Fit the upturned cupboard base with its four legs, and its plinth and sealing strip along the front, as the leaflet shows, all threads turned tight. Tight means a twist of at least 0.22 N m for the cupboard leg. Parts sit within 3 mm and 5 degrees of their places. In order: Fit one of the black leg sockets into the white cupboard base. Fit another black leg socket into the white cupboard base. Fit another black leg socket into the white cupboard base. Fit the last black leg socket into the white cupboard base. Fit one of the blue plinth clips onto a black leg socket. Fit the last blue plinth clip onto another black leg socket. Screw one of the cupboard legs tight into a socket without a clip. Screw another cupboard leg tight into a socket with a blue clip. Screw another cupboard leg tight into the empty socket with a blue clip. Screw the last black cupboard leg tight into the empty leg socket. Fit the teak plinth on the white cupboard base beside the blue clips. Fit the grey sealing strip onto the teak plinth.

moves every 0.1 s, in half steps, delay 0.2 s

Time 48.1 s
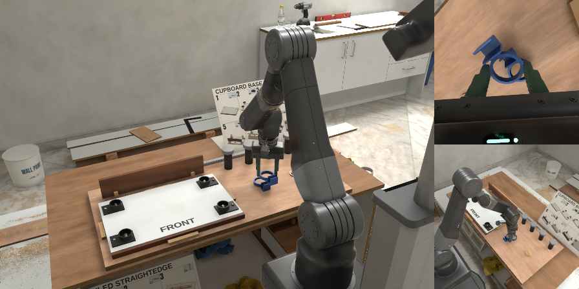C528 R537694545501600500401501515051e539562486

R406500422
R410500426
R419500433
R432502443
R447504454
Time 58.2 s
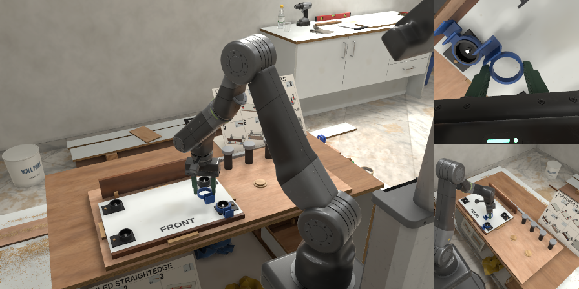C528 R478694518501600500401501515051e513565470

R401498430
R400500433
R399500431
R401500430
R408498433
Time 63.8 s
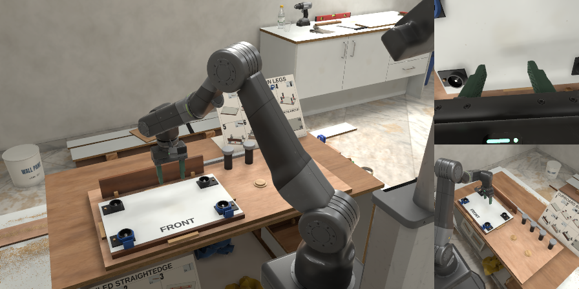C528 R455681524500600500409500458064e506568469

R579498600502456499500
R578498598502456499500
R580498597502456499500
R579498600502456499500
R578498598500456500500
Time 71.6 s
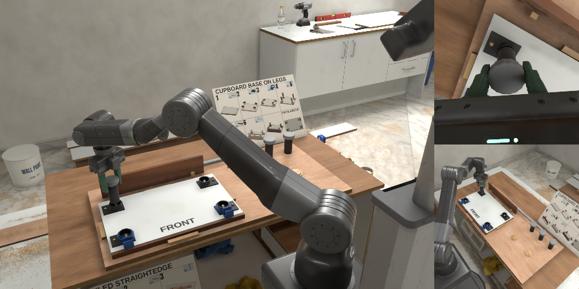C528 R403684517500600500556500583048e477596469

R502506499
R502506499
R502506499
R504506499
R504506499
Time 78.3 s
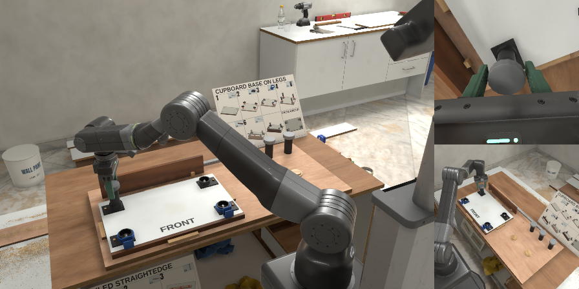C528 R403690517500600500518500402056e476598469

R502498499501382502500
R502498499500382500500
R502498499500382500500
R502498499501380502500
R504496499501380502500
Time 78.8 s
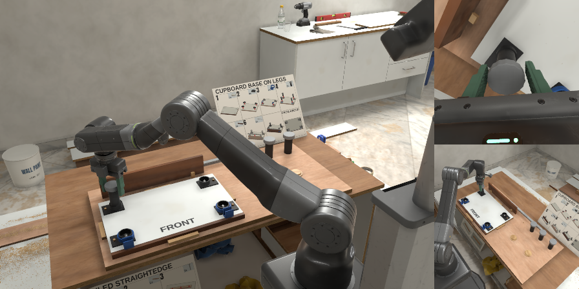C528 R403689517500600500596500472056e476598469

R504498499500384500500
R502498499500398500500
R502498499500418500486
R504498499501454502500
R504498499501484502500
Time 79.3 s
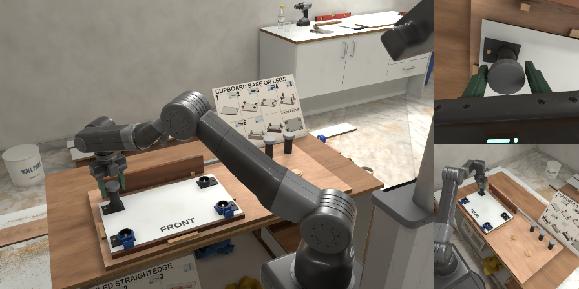C528 R403690517500600500571500570056e476598469

hold
hold
R502498499500502500493
R502498499500500500504
R504498499500500500500
hold
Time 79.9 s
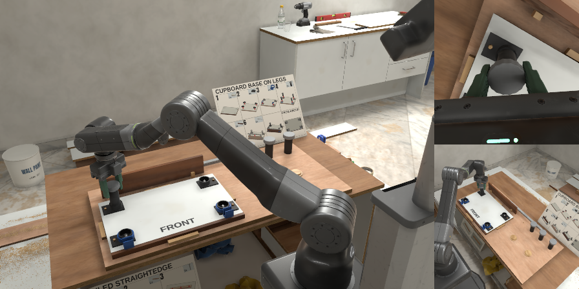C528 R403690517500600500555500584048e476598469

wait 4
R502498499500534500500
R502498499500568500500
R504498499500594500500
R504498499500610500500
R504498499500618500500
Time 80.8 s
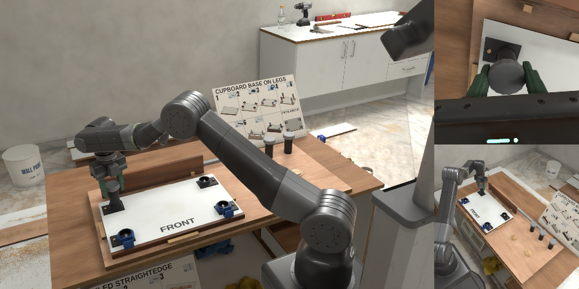C528 R403690517500600500574500568049e476598469

R504498499500618500500
R504498499500618500500
R504498500500618500500
R504498500500618500500
R504498500500620500500
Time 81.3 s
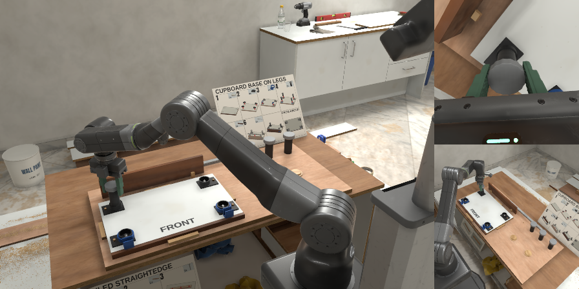C528 R403690517500600500591500458049e476598469

R504498499500620500500
R504498499500618500500
R506498498500618500500
R506498498500620500500
R506498498500620500500
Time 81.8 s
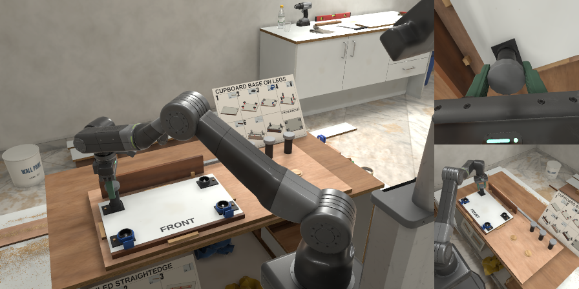C528 R403690517500600500503500400049e476598469

R504498499500618500500
R504498499500618500500
R504498499500618500500
R504498499500618500500
R504498499500620500500
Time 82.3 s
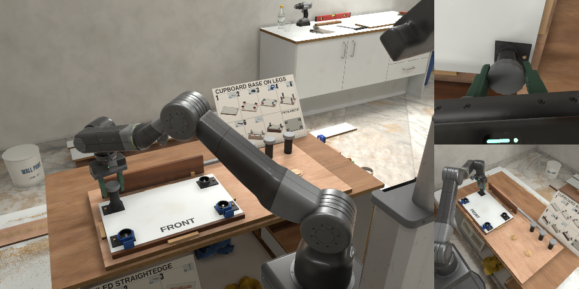C528 R403690517500600500412500453049e476598469

R504498499500620500500
R504498499500618500500
R504498499500618500500
R502498499500620500500
R502498499500620500500
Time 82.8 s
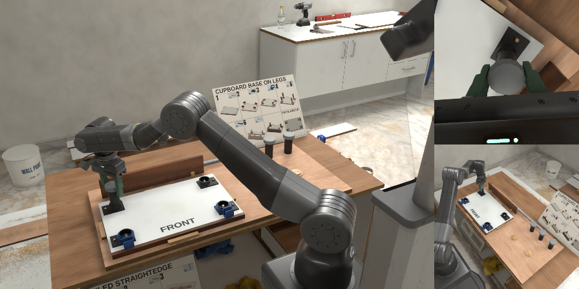C528 R404690517500600500418500558049e476598469

R502498499500616500500
R502498499500602500500
R502498499500582500500
R502498499500548500500
hold
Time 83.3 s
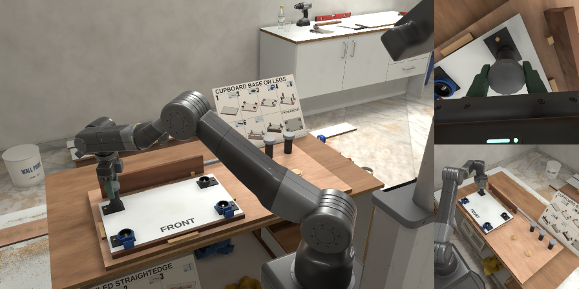C528 R404690517500600500507500600049e476598469

hold
hold
R502498499500500500510
R502498499500500500508
hold
hold
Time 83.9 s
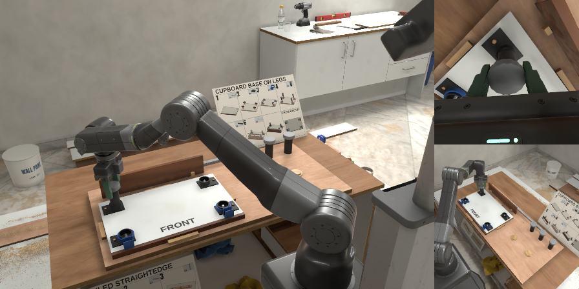C528 R404690517500600500521500598049e476598469

R504496499500482500500
R504496499500450500500
R502498499500420500500
R502498499500398500500
R504498499500386500500
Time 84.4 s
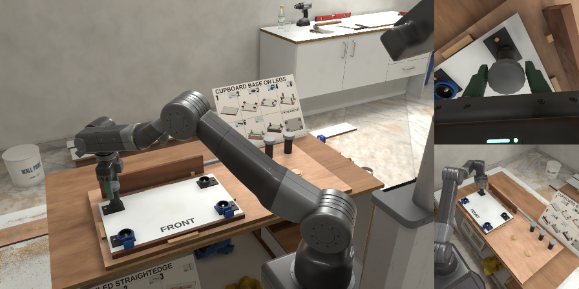C528 R404690517500600500496500600057e476598469

R504498499501382502500
R502498499500382500500
R502498499500382500500
R502498499500382500500
R504496499500382500500
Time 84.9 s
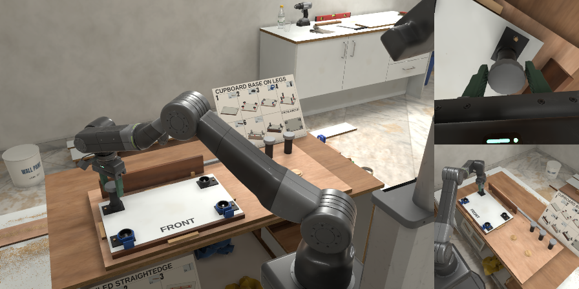C528 R403690517500600500411500545057e476598469

R504496499500382500500
R502498499500380500500
R502498499500380500500
R504498499500382500500
R504498499500382500500
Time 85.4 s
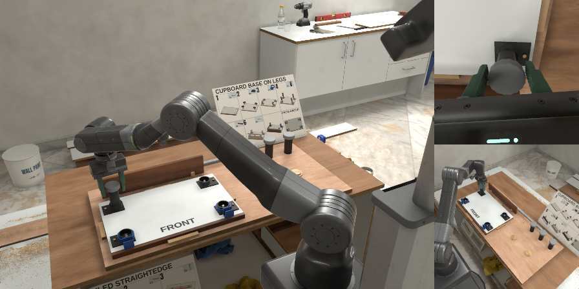C528 R403690517500600500420500440057e476598469

R502498499500382500500
R502498499500382500500
R502498499500382500500
R504498499500382500500
R504498499500382500500
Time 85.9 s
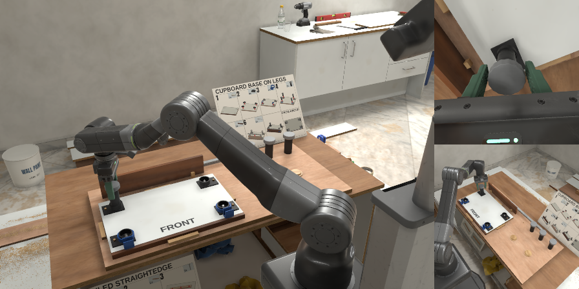C528 R403690517500600500518500402057e476598469

R502498499500382500500
R502498499501380502500
R502498499501380502500
R504496499500382500500
R502496499500382500500
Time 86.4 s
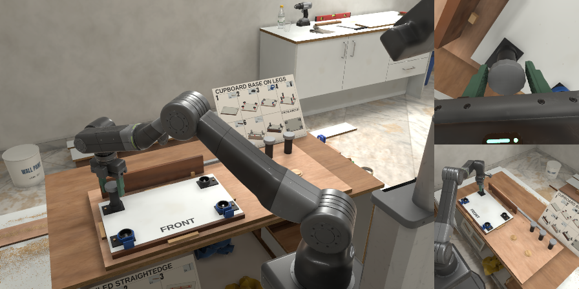C528 R403690517500600500596500472057e476598469

R502498499500382500500
R502498499500390500500
R504498499500406500500
R504498499501434502485
R502498499501470502500
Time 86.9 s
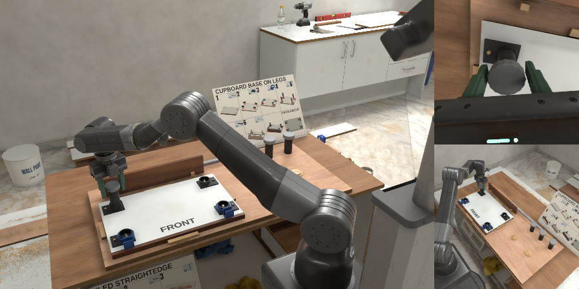C528 R403690517500600500572500570057e476598469

hold
hold
hold
hold
hold
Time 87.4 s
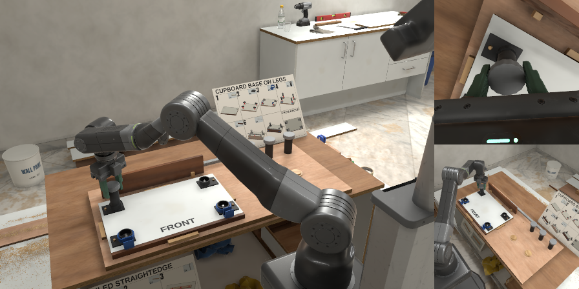C528 R403690517500600500556500583048e476598469

hold
R504498499500532500504
R504498499500568500500
R504498499500594500500
R504498499500610500500
R504498499500618500500
R504498499500618500500
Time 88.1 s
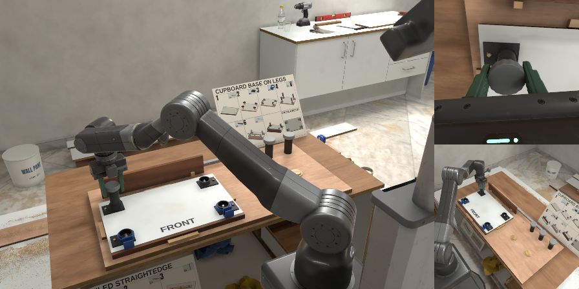C528 R403690517500600500585500552049e476598469

R504498499500618500500
R504498499500618500500
R502498499500618500500
R502498499500618500500
R504498499500620500500
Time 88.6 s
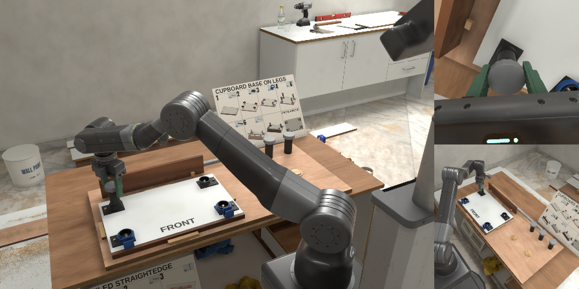C528 R403690517500600500579500439049e476598469

R504498499500620500500
R502498499500618500500
R502498499500618500500
R502498499500618500500
R502498499500618500500
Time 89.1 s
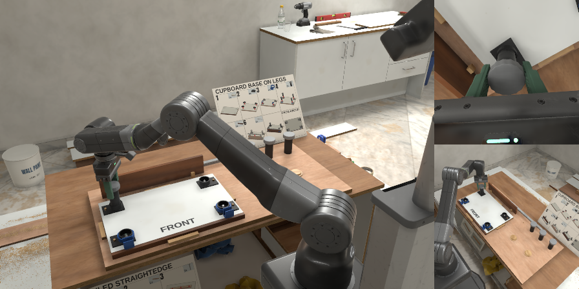C528 R403690517501600500481500402049e476598469

R502498499500620500500
R502498499500620500500
R504498499500618500500
R504498499500618500500
R504498499500618500500
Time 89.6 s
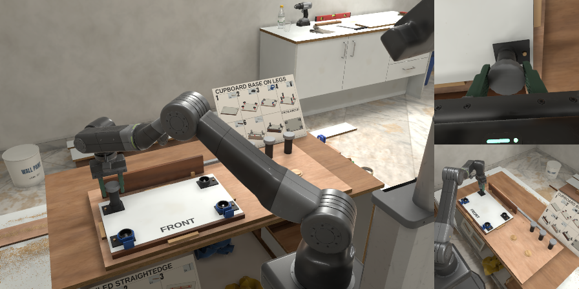C528 R403690517500600500404500474049e476598469

R504498499500614500500
R504498499500586500500
R504498499500556500500
R504498499500542500500
R504498499500540500500
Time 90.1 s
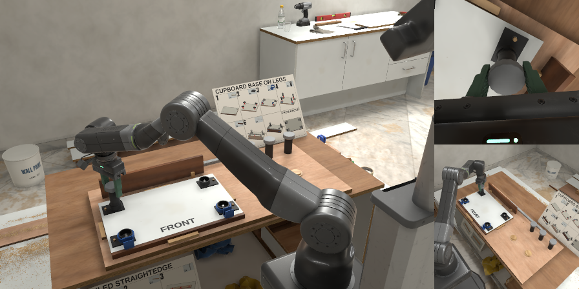C528 R403690517500600500422500562049e476598469

R504498499500540500500
R504498499500544500500
R504498499500570500500
R504498499500598500500
R504498499500600500500
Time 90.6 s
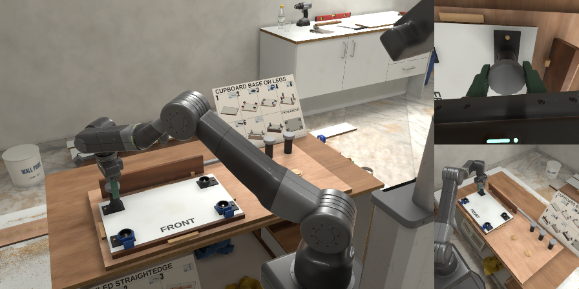C528 R403690517500600500454500589049e476598469

R504498499500582500500
R504498499500548500500
hold
hold
hold
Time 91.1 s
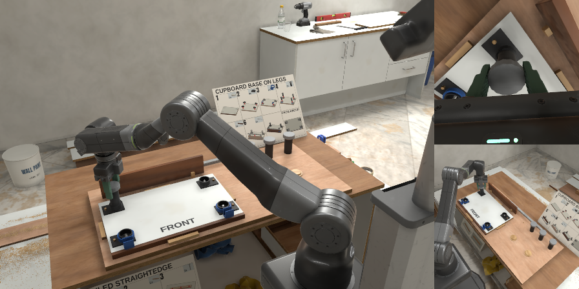C528 R403690517500600500520500598049e476598469

R504498499500500500510
R504498499500500500508
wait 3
R502496499500498500500
R502496499500480500500
R502498499500450500500
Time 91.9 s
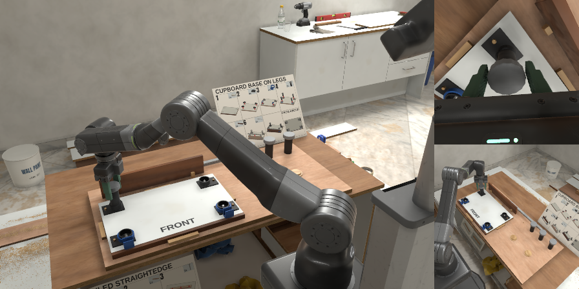C528 R404690517500600500521500598057e476598469

R502498499500420500500
R502498499500398500500
R502498499500386500500
R504498499500382500500
R504498499500382500500
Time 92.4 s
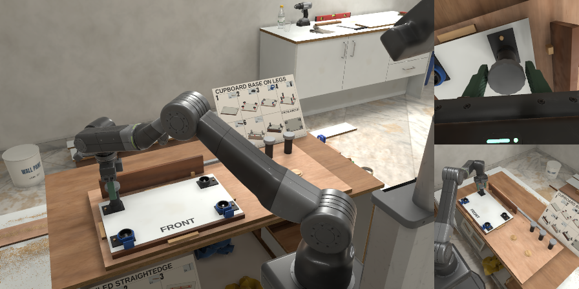C528 R403690517500600500467500594057e476598469

R502498499500382500500
R502498499500382500500
R504498499500382500500
R504496499498382501500
R502496499500380500500
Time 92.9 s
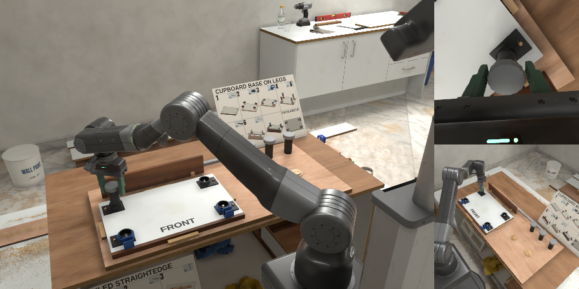C528 R403690517500600500401500513057e476598469

R503498501500380500500
R502498499500382500500
R504498499500382500500
R504498499500382500500
R502498499500382500500
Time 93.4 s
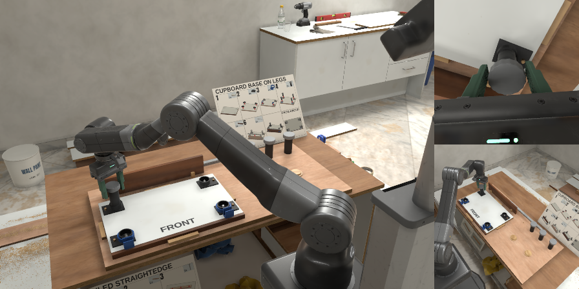C528 R403690517500600500444500417057e476598469

R502498499500382500500
R502498499500382500500
R502498499501382502500
R504498499501382502500
R504496499500382500500
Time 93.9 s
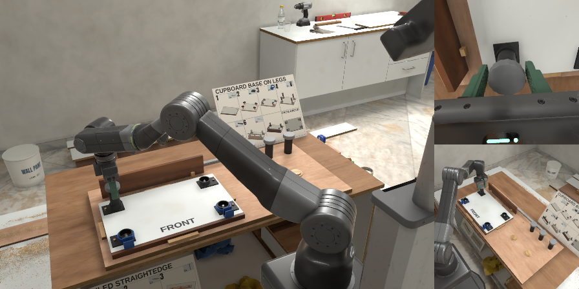C528 R403690517501600500549500413057e476598469

R502496499500380500500
R502498499500380500500
R502498499500382500500
R502498499500382500500
R504498499501390502500
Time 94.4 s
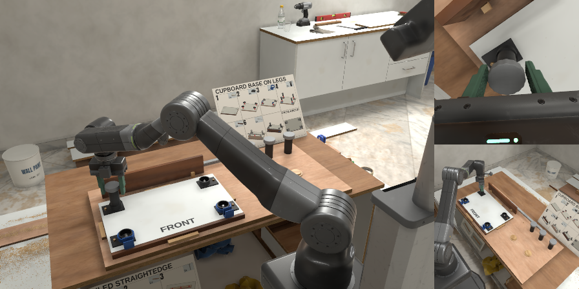C528 R403690517500600500600500505057e476598469

R504498499501406502500
R502498499500436500485
R502498499500470500500
hold
hold
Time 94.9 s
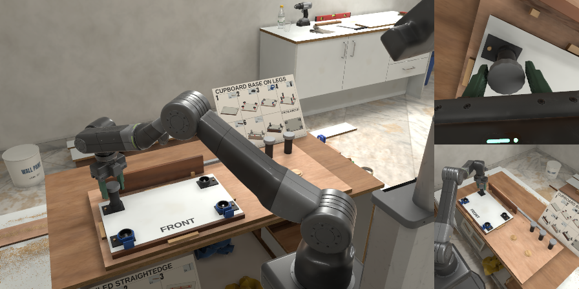C528 R403690517500600500558500581057e476598469

hold
hold
hold
hold
R502498499500532500504
R502498499500568500500
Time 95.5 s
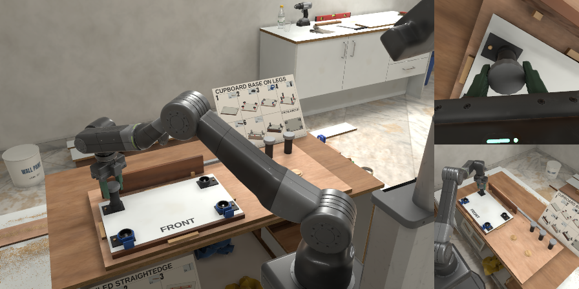C528 R404690517500600500555500583049e476598469

R502498499500594500500
R502498499500610500500
R502498499500618500500
R502498499500618500500
R502498499500618500500
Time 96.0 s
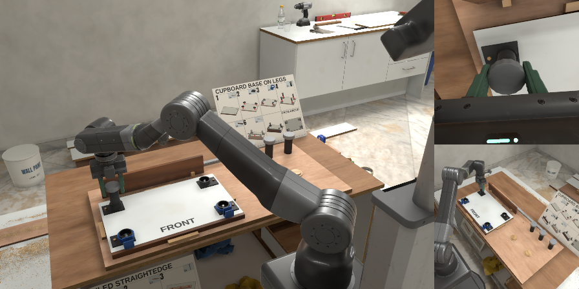C528 R403690517500600500597500522049e476598469

R502498499500618500500
R504498500500618500500
R504498500500620500500
R504498499500620500500
R504498499500618500500
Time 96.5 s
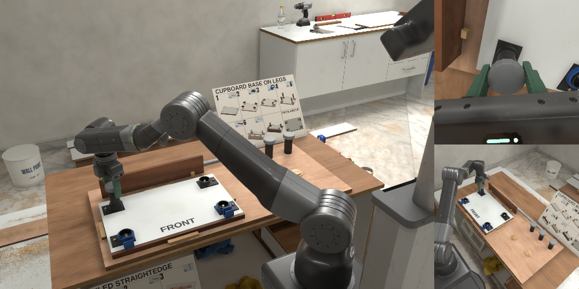C528 R403690517500600500564500423049e476598469

R504498499500618500500
R504498499500620500500
R504498499500620500500
R504498499500618500500
R504498499500618500500
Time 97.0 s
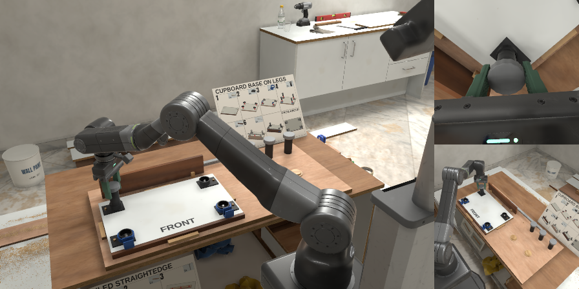C528 R403690517500600500459500409049e476598469

R504498499500618500500
R504498499500618500500
R504498499500618500500
R504498499500620500500
R504498499500620500500
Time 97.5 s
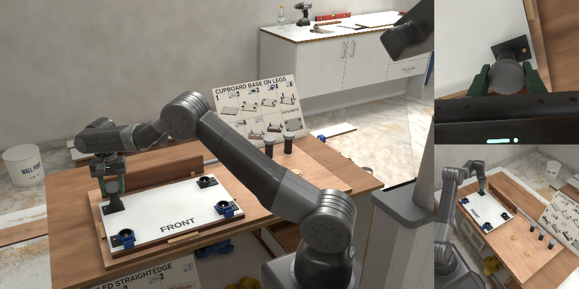C528 R403690517500600500400500495049e476598469

R504498499500618500500
R502498499500618500500
R502498499500618500500
R502498499500616500500
R502498499500602500500
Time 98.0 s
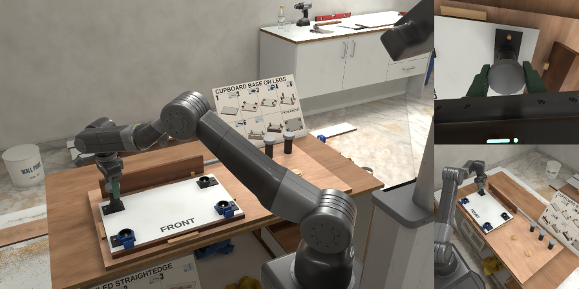C528 R404690517500600500451500587049e476598469

R502498499500582500500
R502498499500548500500
R502498499500518500500
hold
hold
